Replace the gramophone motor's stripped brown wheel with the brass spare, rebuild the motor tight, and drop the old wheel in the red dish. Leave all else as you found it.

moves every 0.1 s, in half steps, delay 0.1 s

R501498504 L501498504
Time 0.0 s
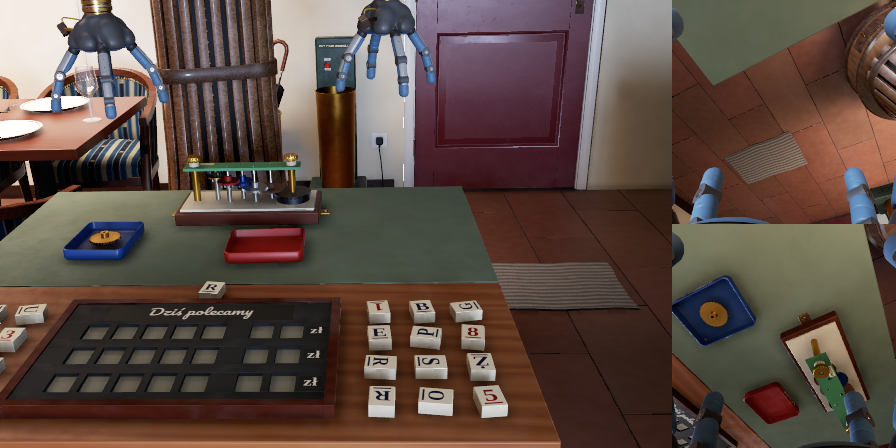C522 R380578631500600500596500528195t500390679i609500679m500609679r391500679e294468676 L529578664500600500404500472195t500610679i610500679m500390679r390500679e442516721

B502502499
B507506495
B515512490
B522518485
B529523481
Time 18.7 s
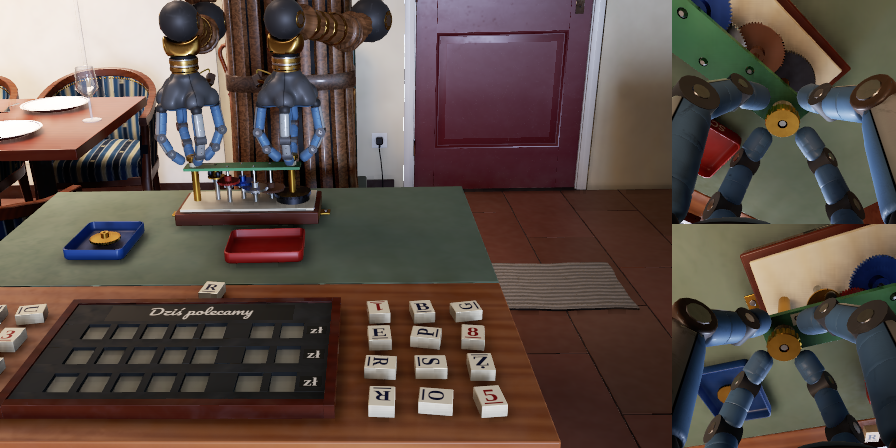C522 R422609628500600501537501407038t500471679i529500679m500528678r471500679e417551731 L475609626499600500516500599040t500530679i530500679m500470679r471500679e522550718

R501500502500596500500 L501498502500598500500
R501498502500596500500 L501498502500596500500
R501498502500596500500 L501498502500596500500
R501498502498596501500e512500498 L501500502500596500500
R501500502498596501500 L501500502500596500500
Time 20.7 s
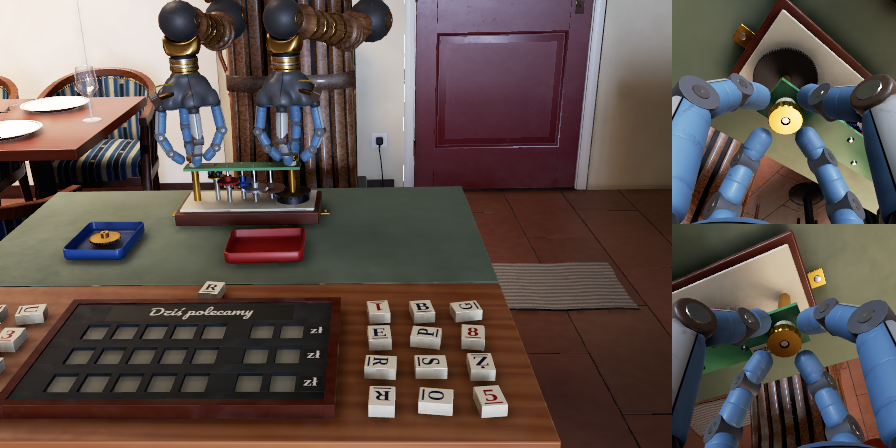C522 R422609628500600500463500593038t500471679i529500679m500528678r471500679e430549732 L475609626500600500483500401040t500530679i530500679m500470679r471500679e523550718

R501498502500498500500t500505500i495500500m500496500r506500500 Lt500494500i495500500m500505500r505500500
R501498502m500496500 L501500502t500494500i495500500
R499498503500500500500t500505500i495500500m500496500r506500499 Lt500494500i495500500m500505500r505500500
R499498503500502500500t500505500i495500500m500496500r506500499 L501500502500502500500t500499499i495500500m500505500r505500500
Rt500499500i495500500m500496500r505500500 Lt500500499i495500500m500505500r505500500
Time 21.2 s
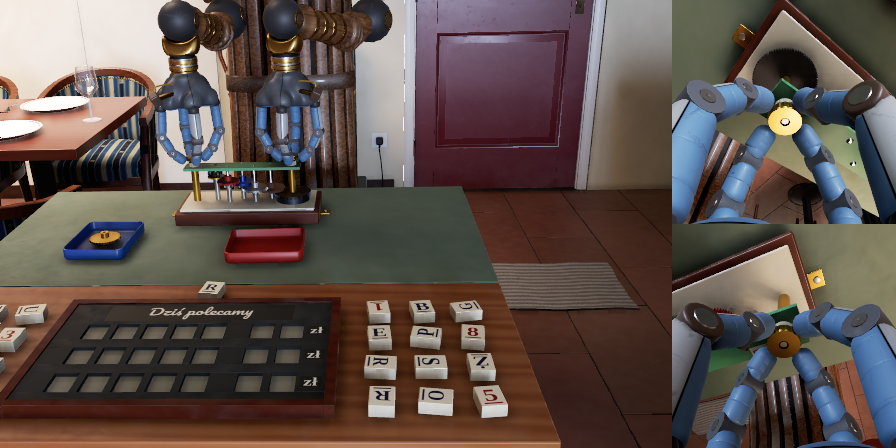C522 R422609628500600500462500593029t500476679i524500679m500524679r477500679e429549731 L475609626500600500484500401030t500524680i525500679m500475679r475500679e523550718

R501500502500488500500t500499500i499500500m500495500r500500499 L501500504500488500500i499500500m500505500r500500499
R501500502500450500500t500502499i497500499m500499500r503500499 L501500504500450500500t500490496i490500495m500509495r510500495
R501500502500418500500t500513494i483500491m500485492r517500491 L501500502500418500500t500480490i477500486m500521487r523500486
R501500502500406500500t500522488i471500482m500473482r530500482 L500498500500404500500t500473484i467500477m500531478r535501477
R501498502500404500500t500526485i463500475m500466476r536500476 L501498502500402500500t500474484i467500477m500531478r535503476
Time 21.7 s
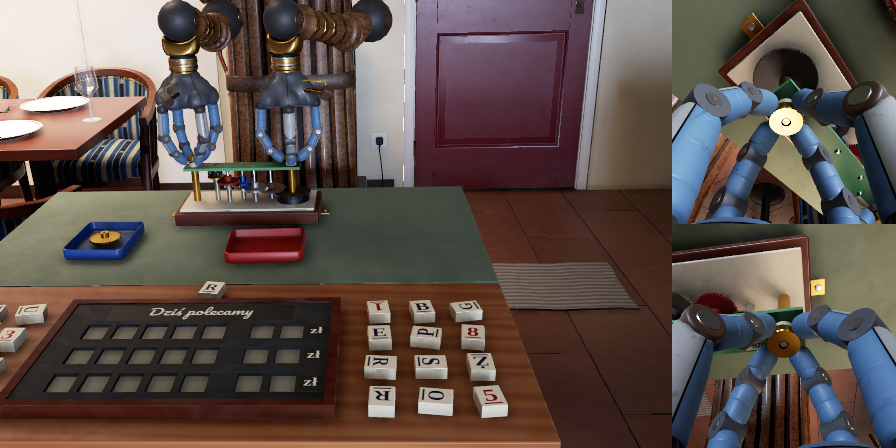C522 R422609628500600500434500575024t500477679i522500680m500521679r479500679e426550731 L475609626500600500517500401023t500523679i521500678m500480678r478498679e523550718

R501498502500402500500 L501496502500404500500t500475485i468500478m498531479r534504478
R501496502500402500500i465499476 L501496504500404500500r533505478
R501496502500404500500m501467477 L501496504500404500500
R501496502499404498500 L503496503500404500500
R501496502499404498500 L503496503500402500500
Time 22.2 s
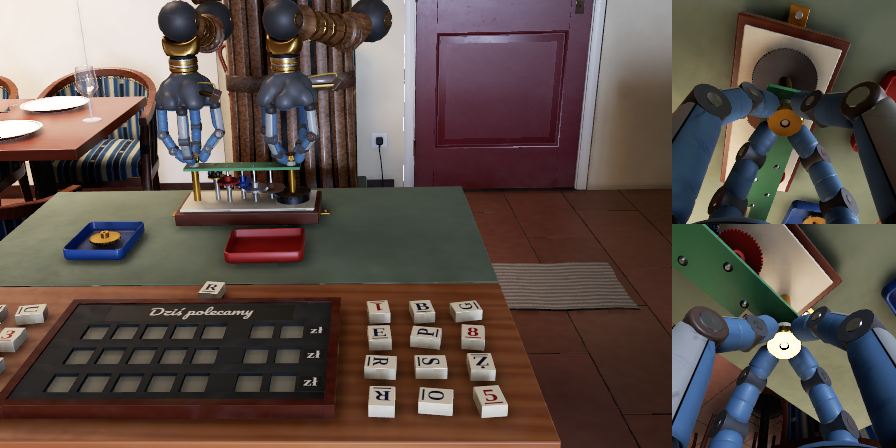C522 R421609628500600500400500494021t500479678i521501679m499520678r480500679e421550731 L474609626500600500588500453021t500521678i520501678m501480677r479498678e523550718

R501496502500402500500 L501496504500402500500m497531479r533506478
R501496504500402500500 L501496504500404500500
R501496504500404500500 L503496503502404499500
R501496504500404500500 L503496503502404499500
R501496504500404500500 L504496505500404500500
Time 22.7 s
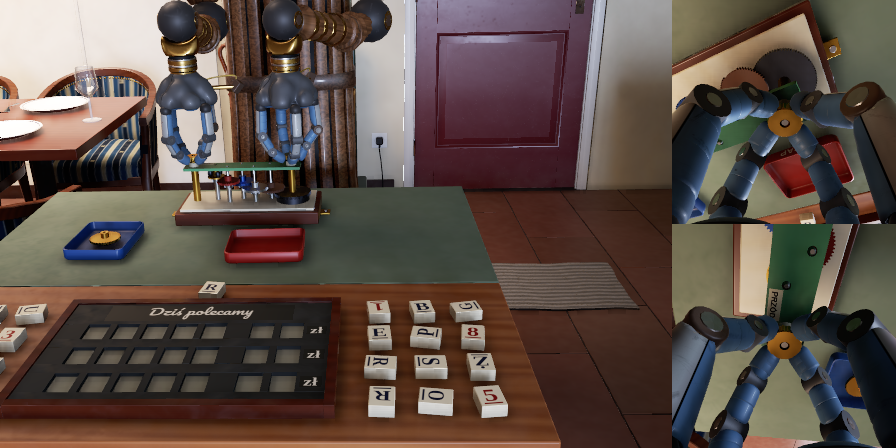C522 R421609628500600501445501417021t500479678i521501679m500520678r480500678e418551731 L474609625500600500591499542021t500521678i520500678m501480678r479498678e522550717

R501496504500404500500 L504496505498404501500i468500479m497531479r533507478
R501496504498404501500 L502496506500404500500
R501496504498402501500r534500476e499502496 L502496506500402500500
R501496504500402500500 L502496506500402500500
R501496504501404502500 L502496506500404500500
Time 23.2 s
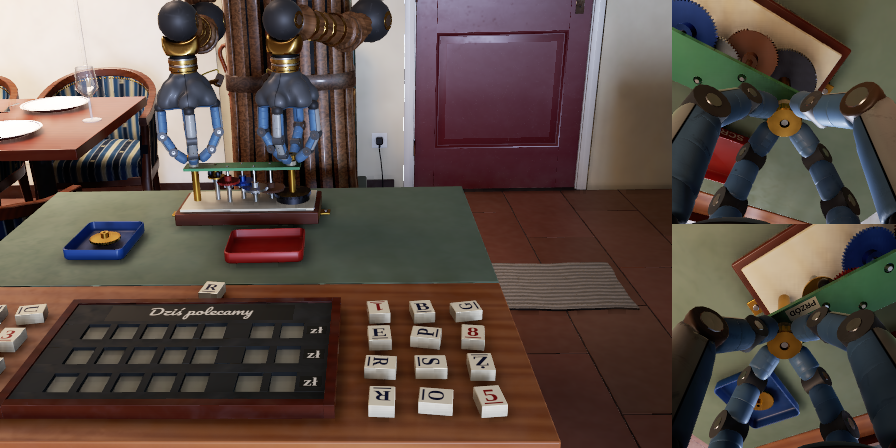C522 R421609628500600500533500405021t500480678i521501679m500520678r480500678e417551732 L475609625500600500522500598021t500521678i520499678m500480678r479500678e522550718

R501496504501404502500 L502496506501404502500
R501496504500404500500 L502496506500404500500
R501496504500404500500 L502496506500404500500
R501496504500404500500 L502496506500404500500
R501496504500402500500 L502496506500404500500
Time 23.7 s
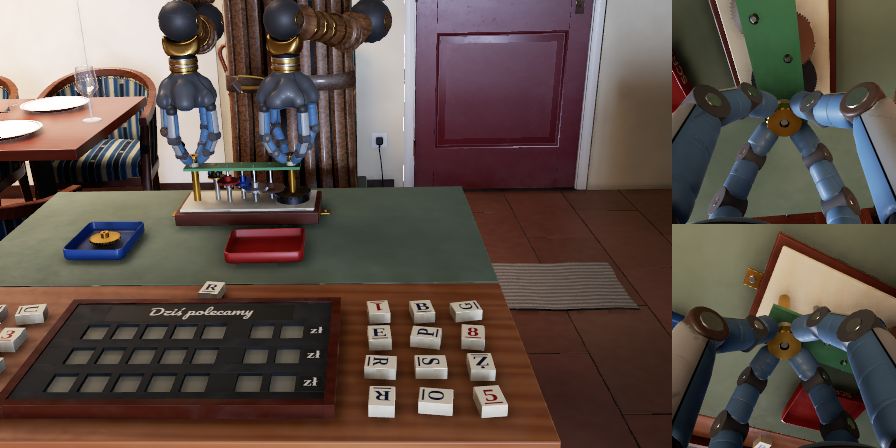C522 R422609627500600500595500468021t500480678i521501679m500520678r480501678e415551731 L475609625500600500436500577021t500521678i520499678m500480678r479500678e522550718

R499496504500402500500 L500496506500404500500i468501478m496531478r532504478
R499496504500404500500 L500496506500404500500
R499496504500404500500 L500496506500404500500
R499496504500404500500 L500496506500404500500
R499496504498404501500 L499496504500404500500
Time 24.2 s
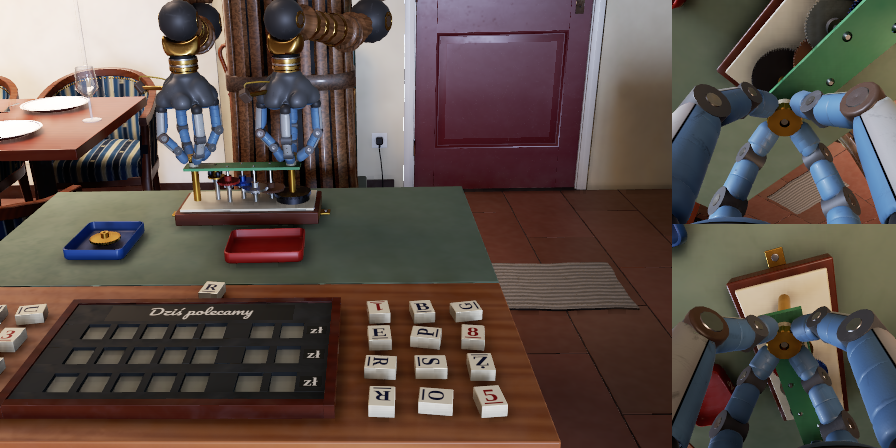C522 R422609628500600500583500556021t500479678i521501679m500520678r480500678e414551731 L475609625500600500400500497021t500521678i520500678m500480677r479501678e523550718

R499496504498404501500r535501475 L499496504500404500500
R499496504500422500500 L499496504500422500500
R499496503500460500500 L499496504500460500500
hold
Li468502478m496531479r533502478
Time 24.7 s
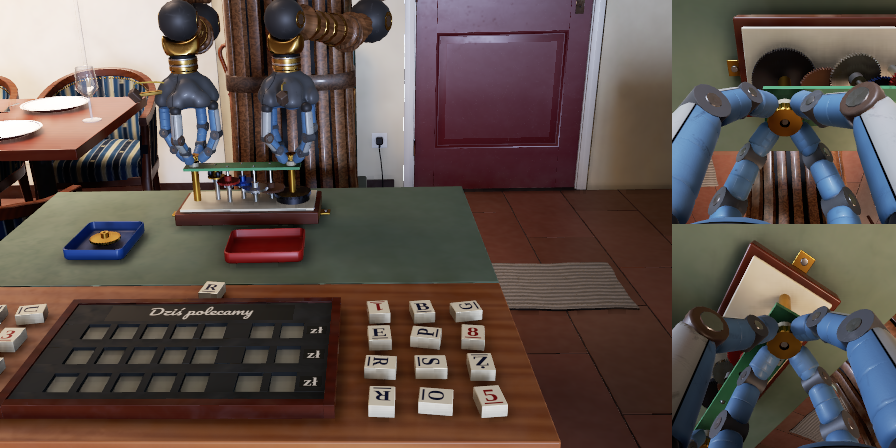C522 R422609628501600500525500597021t500479678i521501679m500520678r480501678e413551731 L475609626500600500428500431021t500521678i520500678m500480677r479501678e523550718

hold
R499496504500500500500t500514492i479500488m501481489r521501488 L499496504500500500500t500486493i481501490m497518490r519501490
Rt500501499i498500499m500498499r502500499 Lt500499499i498500499m500502499r502500499
Rt500499500i501500500m500501500r499500500 Lt500501500i501500500m500499500r499500500
Rt500499500i501500500m500501500r499500500 Lt500501500i501500500m500499500r499500500
R499498503501520502500t500499499i501500499m500502499r499500499 L499498503500520500500t500501499i501500499m499498499r498500499
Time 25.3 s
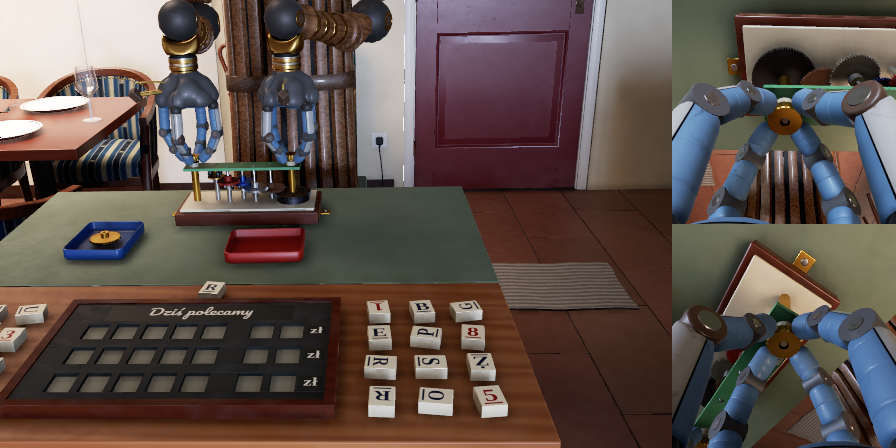C522 R422608628501600499524500597025t500477679i523501679m500522679r478500679e413551732 L475609626500600500428499430025t500524679i523500679m501479678r478501678e523550718

R501498502501558502500t500498499i502500499m500502499r499500499 L501498502500558500500t500502499i501500499m499498499r498500499
R501500502500586500500t500494500i506500500m500506500r494500499 L501498502500586500500t500505499i505500499m500494500r495500500
R501500502500596500500t500494500r493500499 L501498502500596500500t500505500i506500500m500494501r495500501
R501498502500596500500t500496500r493499500 L499498503500598500500i506500500
R501498502500596500500t500499500r497499500 L501498502500596500500t500501501i503500501
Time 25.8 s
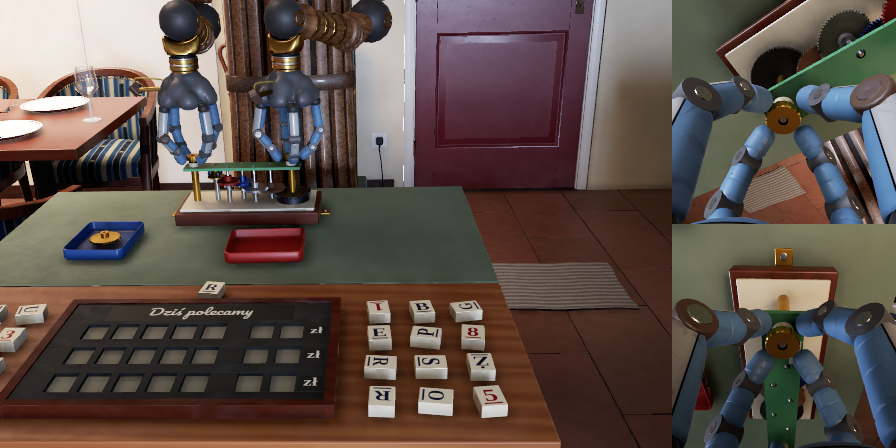C522 R422608628500600500578500562037t500471679i528501679m500527678r472501678e413551731 L475608626500600500401500489037t500529679i528500678m500473678r473501678e523550718

R501498502500596500500t500501500r500499501 L501500502500596500500i500500501
R501498502500596500500 L503500501500596500500t500499500r499499500
R501498502500598500500 L502498499500596500500i499500500
R501498502500598500500i500499500 L500498500500596500500
R501500502500596500500 L499498503500596500500
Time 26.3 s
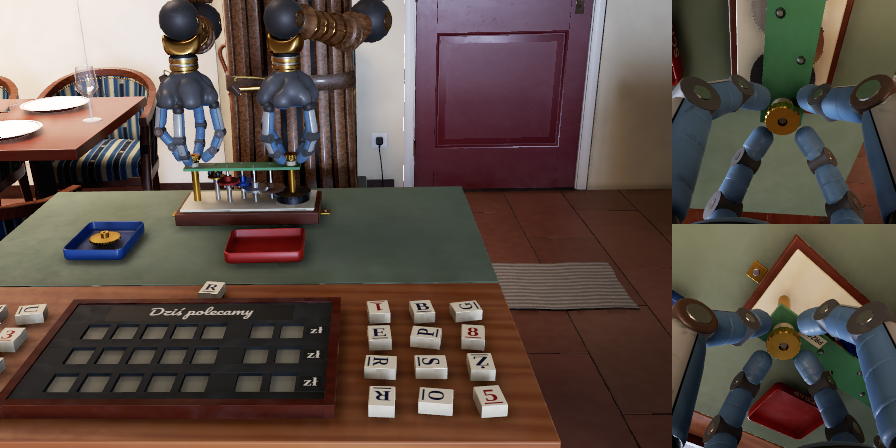C522 R421608628500600500597501475037t500471679i529501679m500528679r471500679e414551731 L475608626500600500430500572038t500529679i529500679m500472678r471500679e522550718

R501500502500596500500 L501498502500596500500
R501498502500596500500 L501498502500596500500
R501498502500596500500 L501500502500596500500
R501498502500596500500e510500497 L501500502500596500500
R501498502500596500500 L501498502500596500500
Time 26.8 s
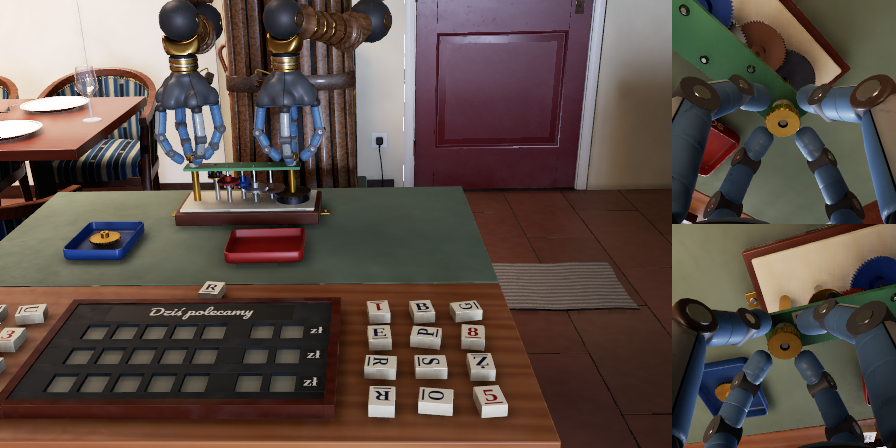C522 R421608628499600501540501408037t500471679i529500679m500528679r471500679e414551731 L475609626500600500514500599038t500529679i529500679m500472678r471500679e522550718

R501498502500596500500 L501498502500596500500
R501498502498596501500 L501498502500596500500
R501500502498596501500 L501498502500596500500
R501498502500596500500 L501498502500596500500
R501498502499596498500 L501500502500596500500
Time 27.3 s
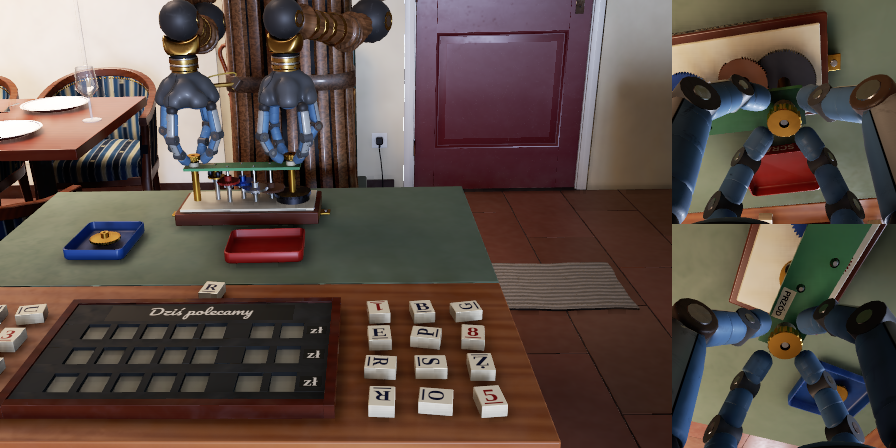C522 R422608628500600501452500413037t500471679i529500679m500528679r471500679e417551731 L475608626500600500587500549038t500529679i529500679m500472678r471500679e523550717

R500498500500596500500 L501500502500596500500
R501500502500596500500 L501498502500596500500
R499498503498598501500 L501498502500596500500
R501498502498598501500e513498500 L501498502500596500500
R501498502500596500500 L501498504500596500500
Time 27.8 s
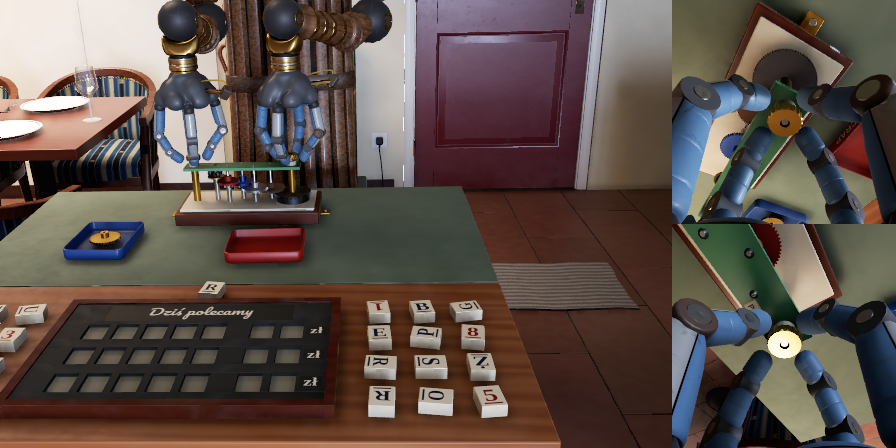C522 R421608628500600500401500486037t500471679i529500679m500528679r471500679e418551731 L475609626500600501592500461038t500529679i529500679m500472678r471500679e523550717

R501500502500596500500 L501498502500596500500
R501500504500596500500 L501500502498596501500
R501498502500596500500 L501500502498596501500
R501498502498596501500 L501498502500596500500
R501498502498596501500 L501498502500596500500
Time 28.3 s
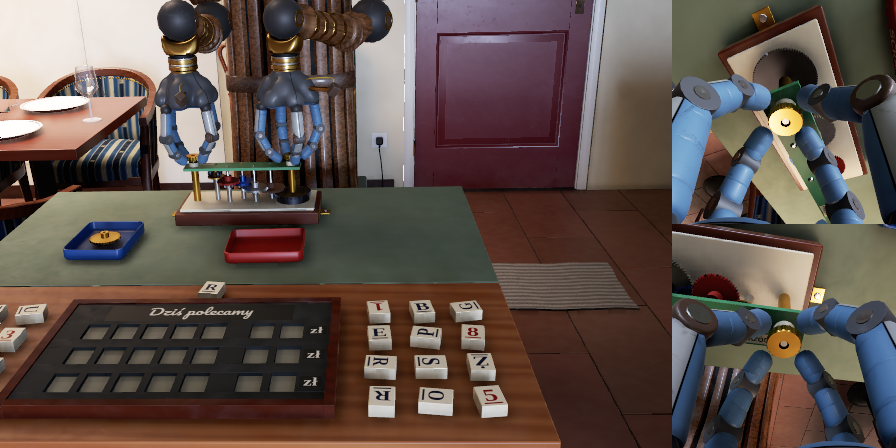C522 R421608628500600500428500570037t500471679i529500679m500528679r471500679e420551731 L475609626500600500525500403038t500529679i529500679m500472678r471500679e523550718

R501498502500570500500 L501498502500572500500
R501498502500532500500 L501500502500532500500
hold
hold
Ri499500500r501500500 Lt500499500i499500500
R501500502500498500500t500504500i494500500m500496500r505500500 Lt500495500i495500500m500504500r504500500
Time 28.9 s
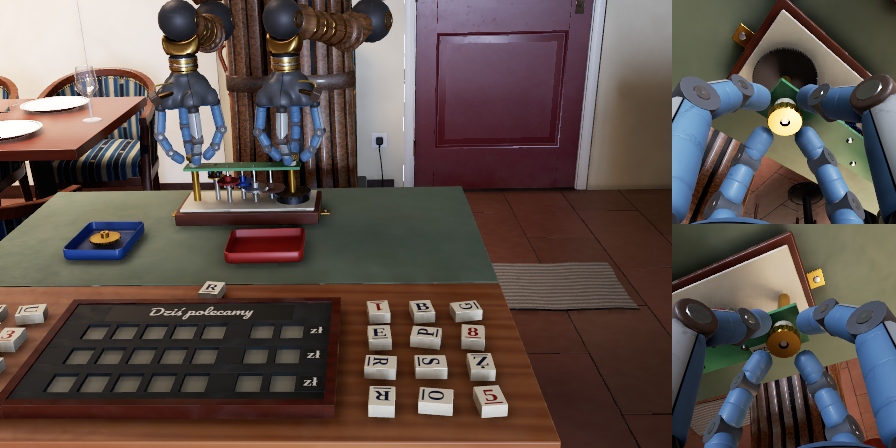C522 R422608628500600500463500593037t500471679i529500679m500528679r471500679e422550732 L475609626500600500484500401038t500529679i529500679m500472678r471500679e523550717

hold
Rt500504500i494500499m500495500r506500499 L501498502t500495500i495500500r504500500
R501498502500502500500t500504500i494500499m500495500r506500499e506500498 L501498502500502500500t500495500i495500500m500504500r505500500
Rt500504500i499500500m500495500r505500500 Lt500499500i495500500m500504501
R501498502500492500500t500505500m500495500r504500500 L501498504500492500500t500500499i494500499m500504500r505500500
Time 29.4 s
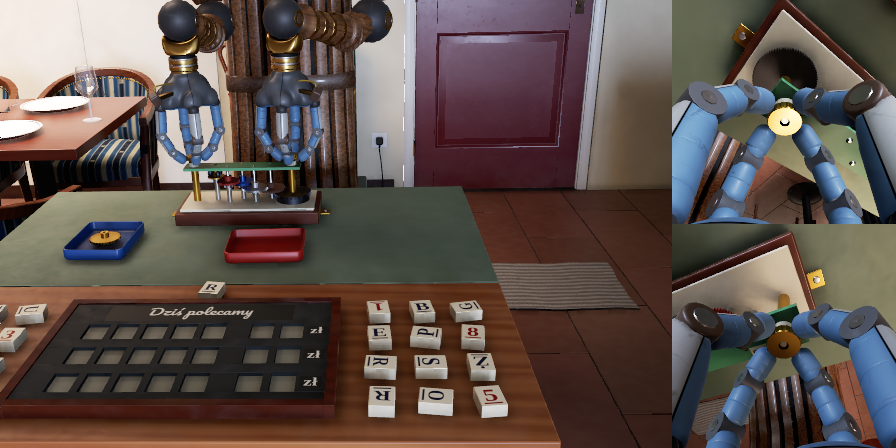C522 R422608628500600500463500593028t500476679i523500679m500524679r477500679e423550731 L475609626500600500484500401029t500524679i524500679m500476678r475500679e523550717

R501500502498458501500t500501500i498500499m500499500r501500500 L501498504500458500500i499500499m500505500r500501500
R499500503498422501500t500509495i484500492m500486492r514500492 L501500502498422501500t500492497i492500496m500507496r508500496
R499500503500406500500t500518489i471500483m501473483r526501483 L499500503498406501500t500483492i479500488m500519489r521501488
R501498502500404500500t500524484i464500476m501466476r534501476 L499498503500404500500t500475486i468500479m499530479r533501478
R501496502500404500500 L501498502502404499500t500475485i466500477m499532478r535501477
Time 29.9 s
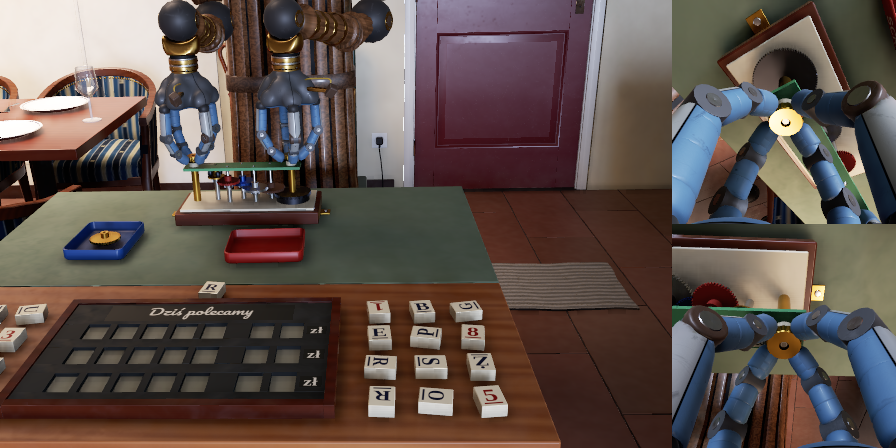C522 R422609628500600500424500564022t500479679i521500679m499520678r480499678e421550732 L475609626500600499532499405023t500522679i520500678m500480678r478499679e523550718

R501496502500402500500t500522486m502467477 L501498502500404500500r534501477
R501496502500402500500 L501496502500404500500
R501496502500404500500i466499477 L501496502500404500500
R501496502500404500500 L501496502500404500500i468500478r534502477
R501496502500402500500 L501496502500404500500
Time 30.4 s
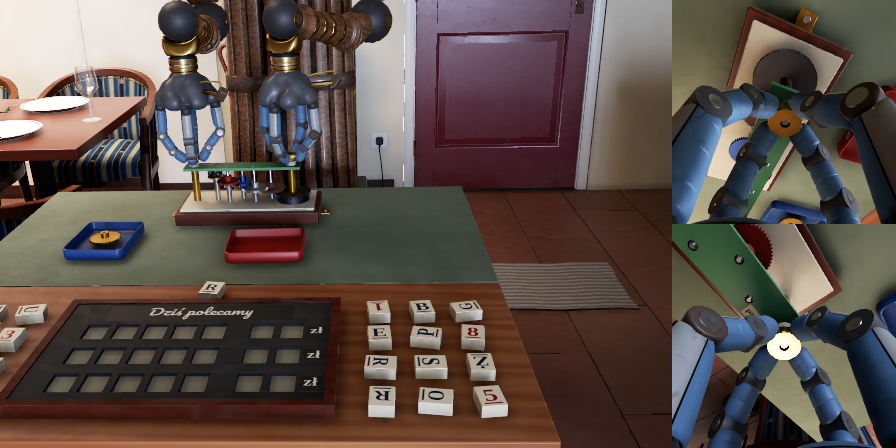C522 R422609628500600500402500478021t500479678i521501678m499520678r480499678e418551731 L475609626500600500594500467021t500521678i519500678m500480678r479499678e523550717

R501496502500402500500 L501496502500402500500
R501496502500404500500 L501496504500402500500
R501496504501404502500 L503496503500404500500
R501496504501404502500i466498477r533502478 L503496503500404500500
R501496504500404500500 L503496503500404500500
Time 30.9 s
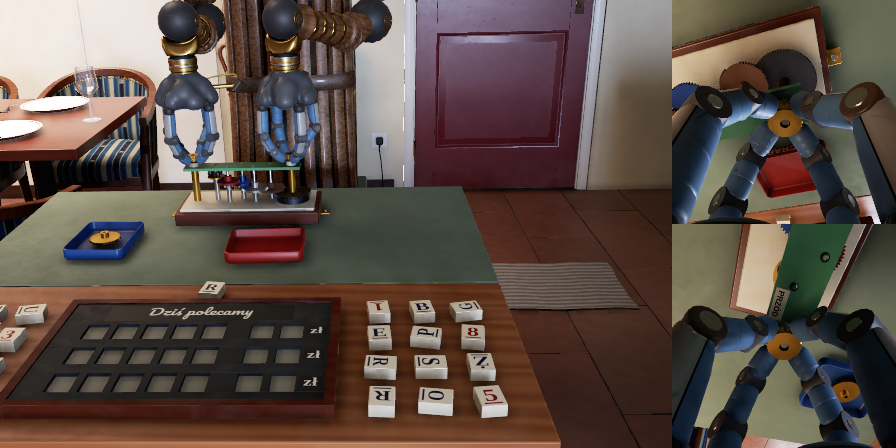C522 R421609628500600500458500409021t500480678i521501678m499520678r480499678e416551731 L474609626500600500584499555021t500521678i519499678m500480678r479499678e523550717

R501496504500402500500 L503496503500404500500m498532478r534503477
R501496504500402500500 L503496503500404500500
R501496504501404502500 L503496503500404500500
R501496504501404502500e500500494 L504496505500402500500
R501496504500402500500 L504496505500402500500
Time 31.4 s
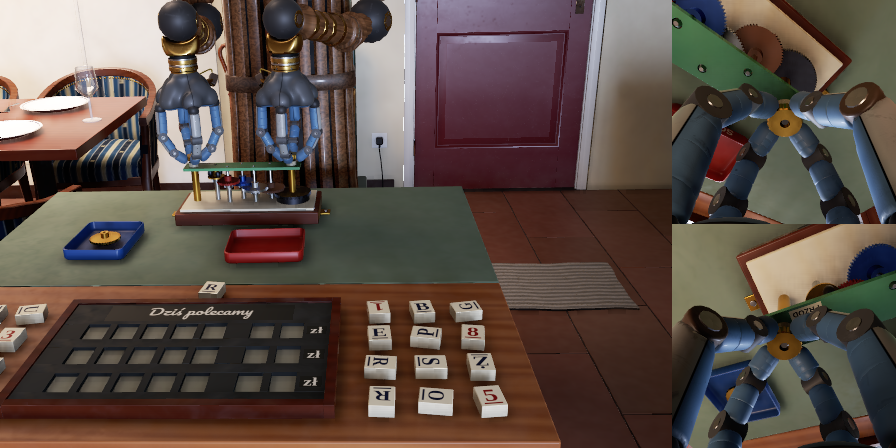C522 R421609628500600500547500411021t500480678i521500678m499520678r480500678e415551731 L474609625500600501508499600021t500521678i519499678m500480678r479499678e522550717

R501496504500402500500 L502496506500404500500
R501496504501404502500 L502496506500404500500
R501496504501404502500 L502496506500404500500
R501496504500404500500 L502496506500404500500
R501496504500402500500m503467477 L502496506500404500500
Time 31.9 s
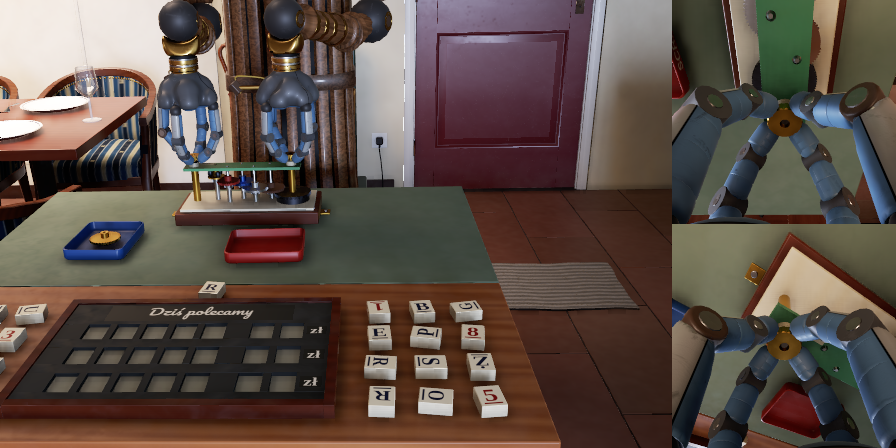C522 R422609628500600500599500483021t500479678i521500678m499520678r480500678e414551731 L475608625499600500426499567021t500521678i520499678m500480678r479499678e523550718

R501496504498402501500 L502496506500404500500
R499496504498404501500 L500496506500404500500
R499496504500404500500 L500496506500404500500
R499496504500404500500 L500496506500404500500
R499496504500402500500 L500496506500404500500
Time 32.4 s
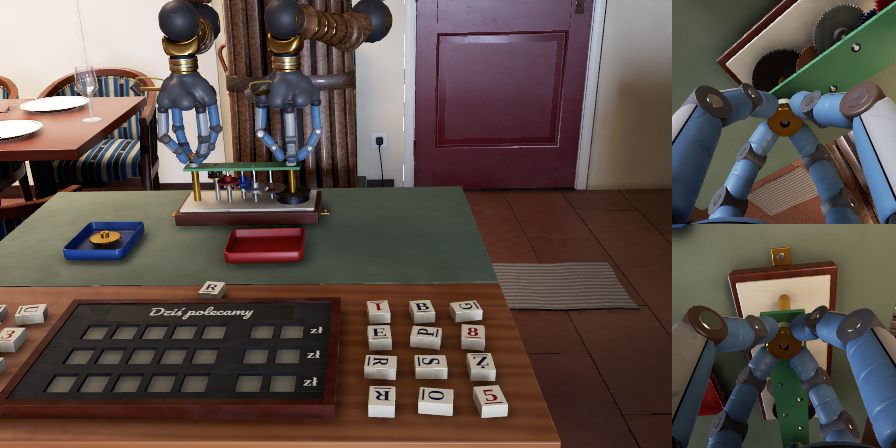C522 R422609628500600500573500568021t500479678i521500678m500520678r480500678e413551731 L475608625499600499402499482021t500521678i520499678m500480678r479499678e523550718

R499496504498414501500 L500496506500416500500
R499496504498452501500 L499496504502452499500
R499496503500486500500
hold
hold
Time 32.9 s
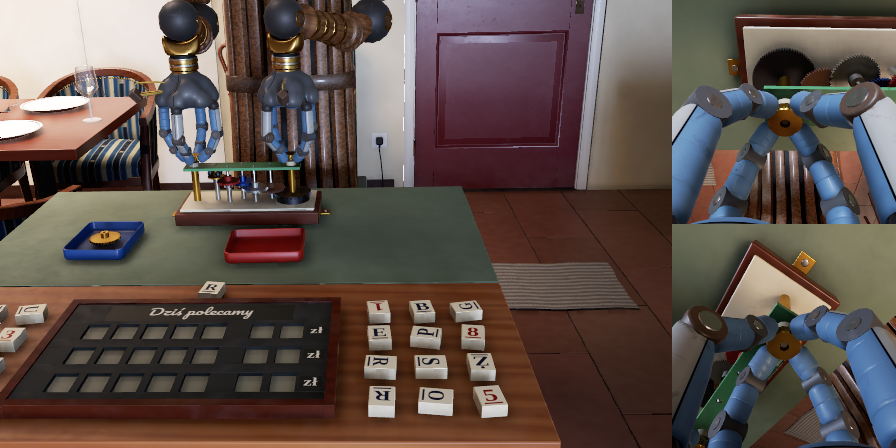C522 R422609628500600500523500597021t500479678i521500678m500520678r480500678e412551731 L475608625500600500428500431021t500521678i520500678m500480678r479500678e522550718

Rt500515492i477499487m502477487r522501487 L499496504500500500500t500484491i478501487m498522486r523502486
R499496503500500500500t500504498i494500497m501494497r506500497 L499496504500498500500t500496498i494500497m500506497r506501497
Rt500499500i501500500m500501500r499500500 L499496504500500500500t500501500i501500500m500499500r499500500
R499496503500508500500t500499500i501500500m500501500r499500500 L499498504500510500500t500501500i501500500m500499500r499500500
R499496503500544500500t500499499i502500499m500502499r499500499 L499498504500544500500t500501500i501500500m500498500r498500500
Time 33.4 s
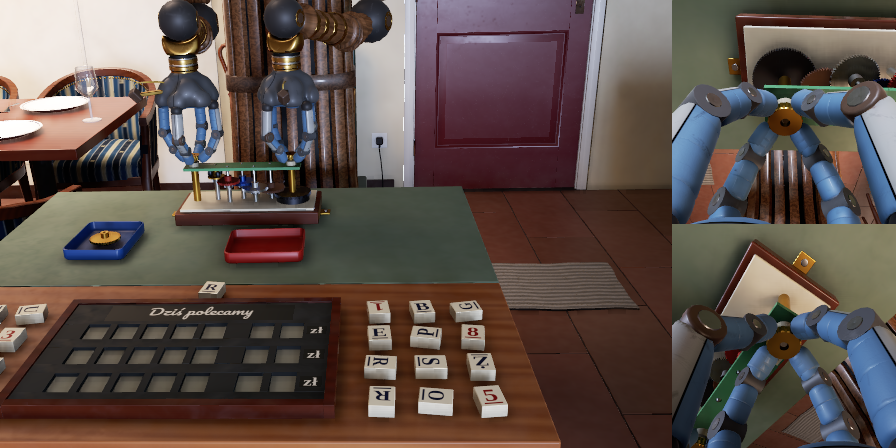C522 R422608628500600500523500597025t500477679i522500679m499522679r478499679e412551731 L475608626500600500428500431025t500523679i522500679m500478679r477500679e523550718

R501498502498580501500t500498499i502500499m500502499r499500499 L499498504500578500500t500502499i501500499m500498499r498500499
R501498502498594501500t500495499i506500499m500506499r495500499 L499498503500594500500t500505499i505501499m500494500r495500500
R501498502500596500500t500493500i506500500m500507500r494500500 L501498502500598500500t500505499i506501499m500493500
R501500502500598500500t500495501m500505501r494500500e509500495 L501498502500596500500t500504500i506502499
R501500502500598500500t500498501i502500501r497500501 L501500502500596500500t500501501i503501501m500498501
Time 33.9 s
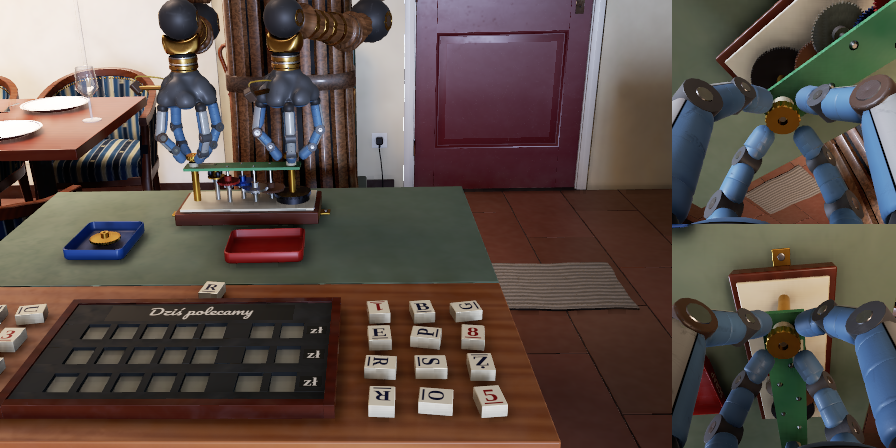C522 R421608628500600500584500555037t500471678i528500678m500528678r472500678e412551731 L475608626500600500400500500036t500529678i527500678m500472678r473500678e523550718

R501498502500596500500t500501501 L501500502500596500500i501500501
R503498501500596500500 L501498502500596500500
R501498502500596500500r501500500 L501498502500596500500i499500500
R501498502500596500500 L501498502500596500500i499500500
R501498502500596500500 L501498502500596500500
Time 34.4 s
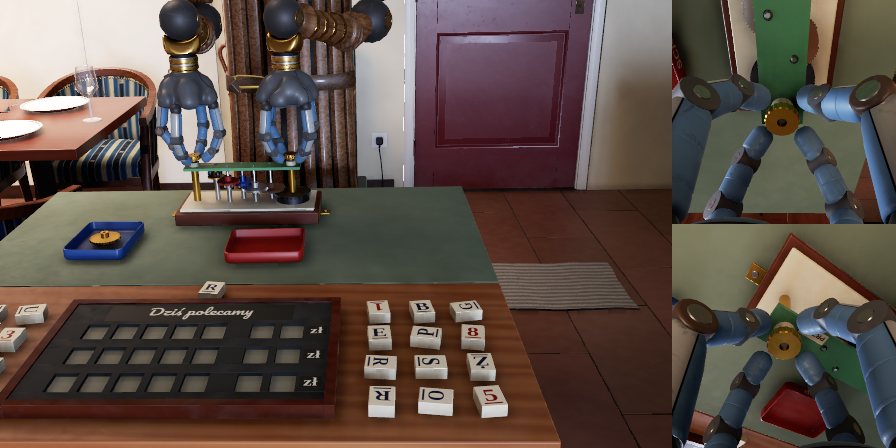C522 R421608628499600500594501466039t500471679i529500679m500530679r470500679e414551731 L475608626500600500439500579038t500529679i529500679m500471679r472500679e523550718

R501500502499596498500 L501498502500596500500
R501500502499598498500 L501500502500596500500
R501498502500598500500 L501500502500596500500
R501498502500596500500 L503498501500596500500
R501498502500596500500 L503498501500596500500
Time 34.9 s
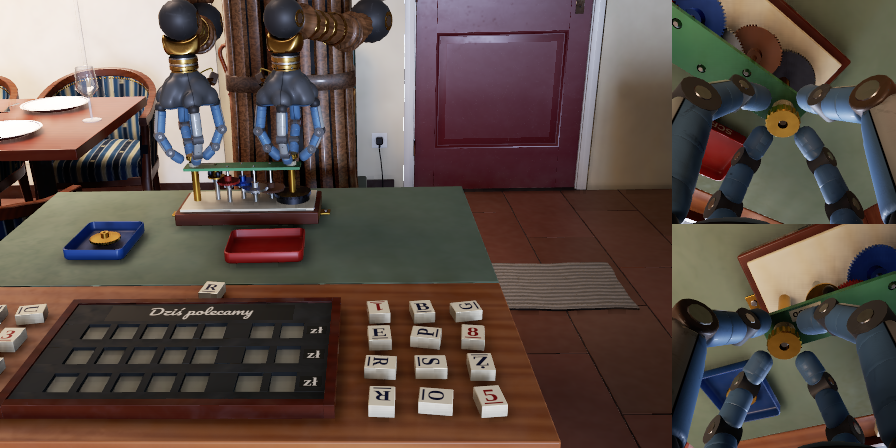C522 R422608628500600500530500405039t500471679i529500679m500530679r471500679e415551731 L475608626500600500525500597038t500529679i529500679m500471679r472500679e523550718

R501498504500596500500e510500497 L501498502500596500500
R501498502500596500500 L499498503500596500500
R499498503500596500500 L501498502500596500500
R501498502500596500500 L501498502500596500500
R501500502500598500500 L501500502500596500500
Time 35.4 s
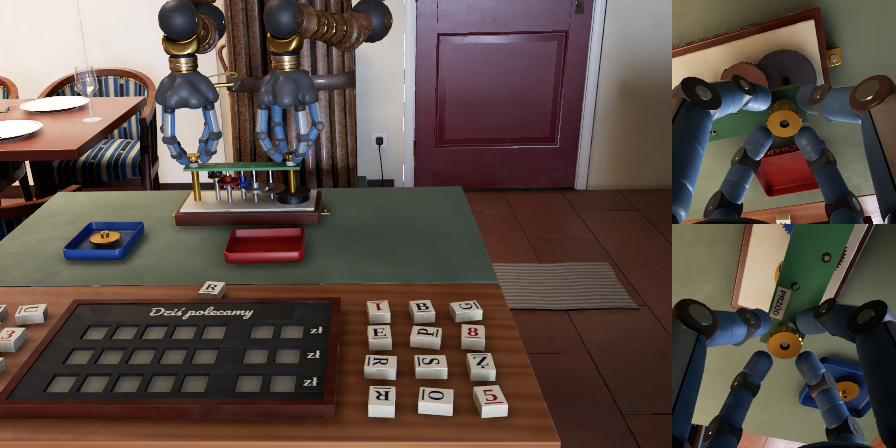C522 R422608628500600501443501418039t500471679i529500679m500530679r471500679e416551731 L475608626500600500592500539038t500529679i529500679m500471679r472500679e523550718

R501500502500598500500 L501500502499596498500
R501498502498596501500 L501498502499596498500
R499498503498596501500 L501498502500596500500
R501498502500596500500 L501498502500596500500
R501498502500596500500e512498498 L501498502500596500500
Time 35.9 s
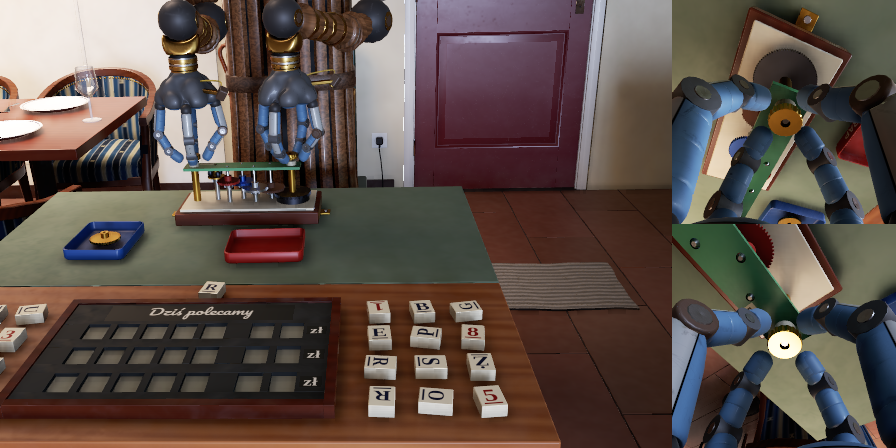C522 R421608628500600500400500496039t500471679i529500679m500530679r471500679e418551731 L475608626501600500587500451038t500529679i529500679m500471679r472500679e523550717

R501498502498596501500 L501498502500596500500
R501498502498596501500 L501500502500596500500
R503498501500596500500 L501500502500596500500
R501500502500598500500 L501498502501596502500
R501500502500584500500 L501498502501584502500
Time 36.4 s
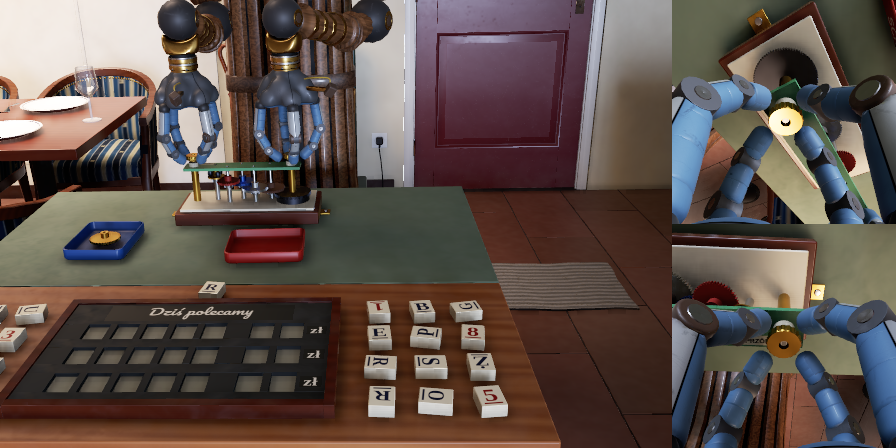C522 R422608628500600500436500577039t500471679i529500679m500530679r471500679e421550731 L475608626501600500515500401038t500529679i529500679m500471679r472500679e523550717

R501498502500548500500 L501498502498548501500
R501498502
hold
L501500502500500500500
hold
hold
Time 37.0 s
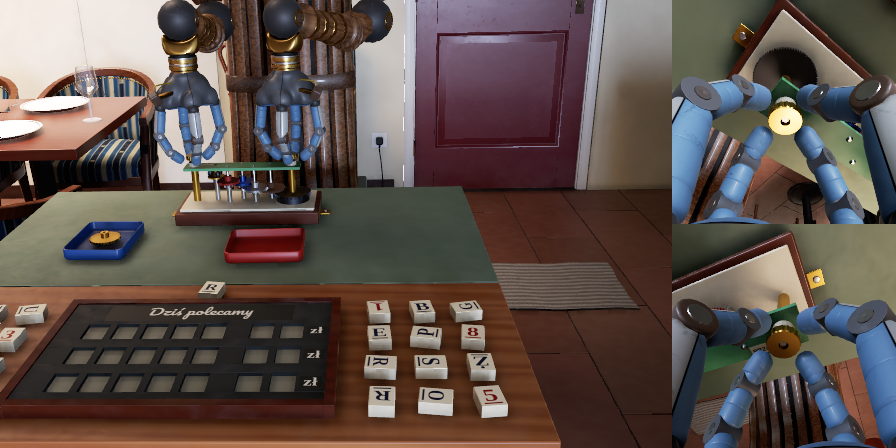C522 R422608628500600500462500593039t500471679i529500679m500530679r471500679e422550731 L475608626500600500484500401038t500529679i529500679m500471679r472500679e523550718

Rt500504500i496500500m500496500r504500500 L501498502500498500500t500495500i496500500m500505500r503500500
R501498502498498501500t500505500i495500500m500495500r505500500 Lt500494500i495500500m500506500r505500500
R501498502498500501500t500506500m500495500r505500500 L499498503500500500500t500494500i495500500
R501498502500504500500t500506500i495500500m500495500r505500500 L499498503500502500500t500494500i494500500m500506500r505500500
R501498502500502500500t500506500i495500500m500495500r505500500 Lt500499500i494500500m500506500r505500500
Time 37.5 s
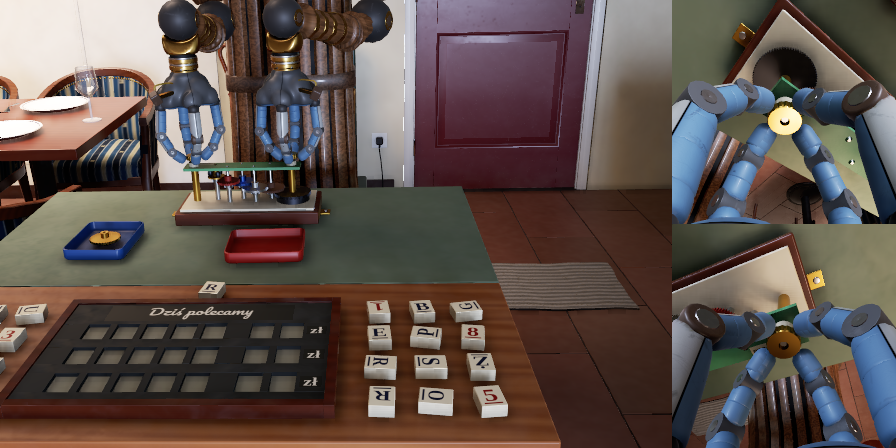C522 R422608628500600500462500593029t500476679i525500679m500525679r475500679e422550732 L475608626500600500484500401027t500524680i524500679m500477679r476500679e523550717

R501500502500492500500t500500499i495500500m500495500r505500500 L501500502500494500500t500500499i494500500m500506500r505500500
R499500503500458500500i499500500m500497500r501500500 L501500504500458500500t500493496i493500496m500507496r506500497
R499500504500422500500t500511494i486500493m500487493r513500493 L501500502500422500500t500483492i480500488m500520488r519500489
R501500502500406500500t500522489i474500484m501475484r526501484 L501500502500406500500t500474486i469499478m499531478r531501479
R501498502500404500500t500528484i465499475m501467476r535501475 L501498502500404500500t500473484i466499476m499534475r534502476
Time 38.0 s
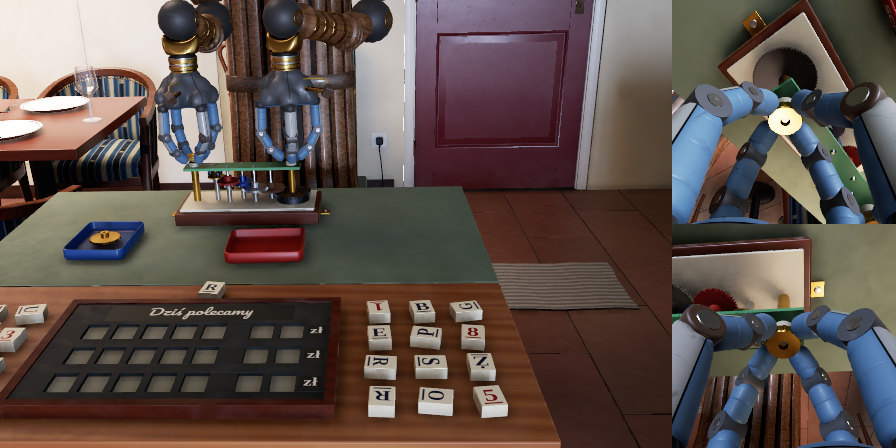C522 R421608628500600500430500571023t500478679i522500679m499521679r479499679e421550732 L475608626500600500523500403022t500522679i521501679m501480679r479499679e523550717

R501496502500404500500m501467477r534500476 L501498504500404500500
R501496502500402500500t500525485i467498477r533500477 L501498504500404500500m499534476r533503477
R501496504500402500500 L501498504500404500500
R499496503500404500500 L501496504500402500500
R501496502500404500500 L501496504500402500500
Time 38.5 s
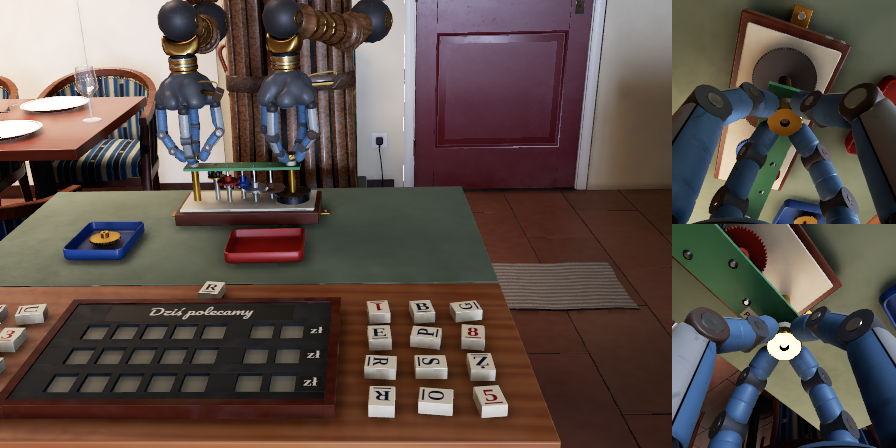C522 R422608628500600500401500487021t500480679i521501678m500521678r480500678e418551731 L474608626500600500591500458021t500521679i520501678m501480679r479499678e523550718

R501496502500404500500 L501498504500404500500
R501496502500404500500 L501498504502404499500
R501496502500402500500 L501496504502404499500
R501496502500402500500 L501496504500404500500
R501496504498404501500 L501498504500404500500
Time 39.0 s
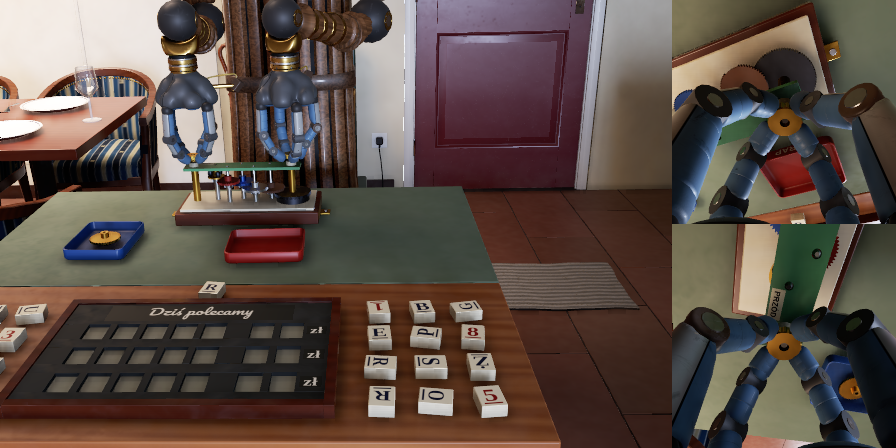C522 R422608628501600501450501413021t500480679i520501678m500520678r480500678e416551731 L474608625501600500588499547021t500521679i520500678m500480679r479499678e523550717

R501496504498404501500i467497477e501500497 L501498504501404502500
R501496502501404502500 L502496506501404502500
R501496502501404502500 L502496506500404500500
R501496504500402500500 L501498504500404500500i467499478m498535476r533504477
R501496504500402500500 L501496504500402500500
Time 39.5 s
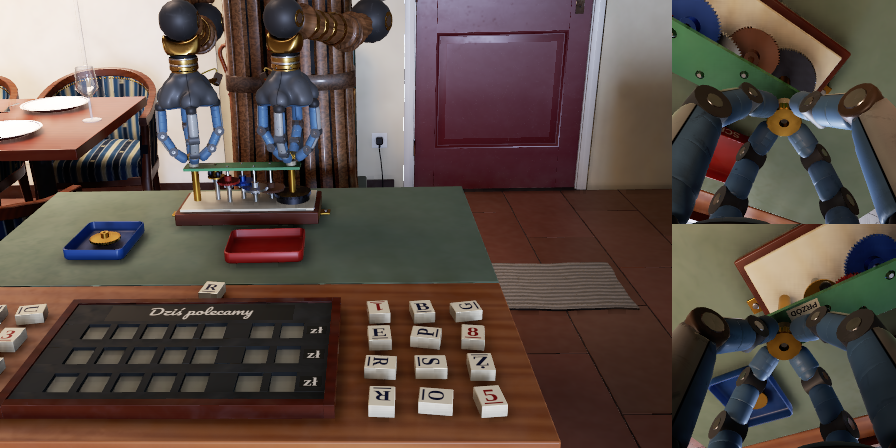C522 R422608628500600501538501407021t500480679i520500678m500521678r480500678e415551731 L475608625500600500517500599021t500520679i520500678m501480679r479498678e523550717

R501496504500404500500 L502496506500402500500
R501496504500404500500 L502498506500404500500
R501496504500404500500 L501496504500404500500
R501496504500404500500 L502496506500404500500
R501496504500402500500 L502496506500404500500
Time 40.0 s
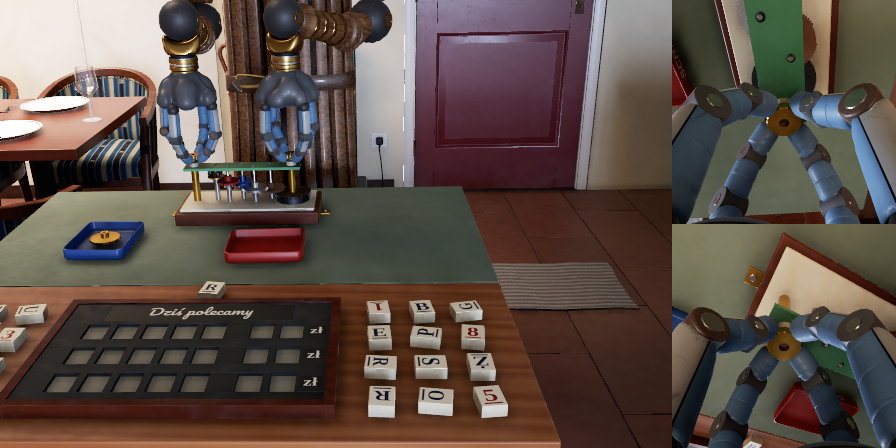C522 R422608628499600500596501474021t500480679i520500678m499521678r480500678e414551731 L475608625500600500432500573021t500520679i520500678m500480679r479499678e523550717

R501496504500402500500i467496477r533499477 L499496504500404500500
R501496504499404498500 L499496504500404500500
R501496504499404498500 L499496504500404500500i467499477r533505477
R501496504498404501500 L499496504500404500500
R501496504498402501500 L499496504500404500500
